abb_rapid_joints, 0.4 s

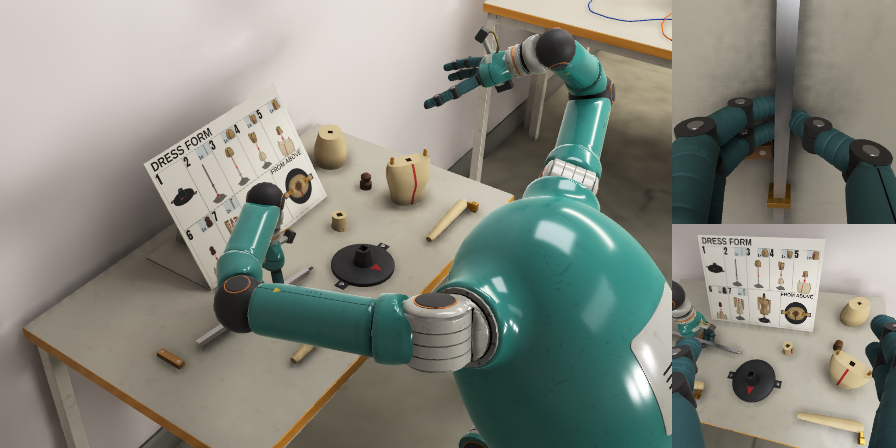R joints 44 95 61 141 -79 96 -35, 374 -279 1124, 85 19 -49, 21 -98 -2, 126, tips 0 -75 146, 12 74 147, -12 74 147. L joints 107 43 -69 84 -100 94 -124, 565 75 738, 1 8 -100, -99 15 0, 6, tips 0 11 145, 12 -12 146, -12 -12 146. Torso joints 322. Base. Camera -293 1075 1915, 45 -66 -60, -83 -56 0
T_ROB_R: MoveAbsJ [44.2,95.2,61.3,140.8,-79.1,95.8,-35.3], vmax, fine, tool0;
T_ROB_R: g_MoveTo 126.1;
T_ROB_R: Set_thumb [0.0,-74.9,145.6];
T_ROB_R: Set_index [11.5,73.6,146.7];
T_ROB_R: Set_middle [-11.5,73.6,146.7];
T_ROB_L: MoveAbsJ [106.8,42.5,-69.4,84.5,-99.8,93.6,-123.7], vmax, fine, tool0;
T_ROB_L: g_MoveTo 6.2;
T_ROB_L: Set_thumb [0.0,11.1,144.6];
T_ROB_L: Set_index [11.5,-12.3,146.1];
T_ROB_L: Set_middle [-11.5,-12.0,146.5];
Set_torso [322.2];
Set_base [0.0,0.0,0.0];

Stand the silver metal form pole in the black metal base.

T_ROB_L: MoveAbsJ [111.3,45.3,-64.6,86.1,-93.6,97.6,-123.6], vmax, fine, tool0;
T_ROB_L: g_MoveTo 0.0;
T_ROB_L: Set_thumb [0.0,-9.3,133.6];
T_ROB_L: Set_index [11.5,3.9,138.8];
T_ROB_L: Set_middle [-11.5,5.1,139.0];
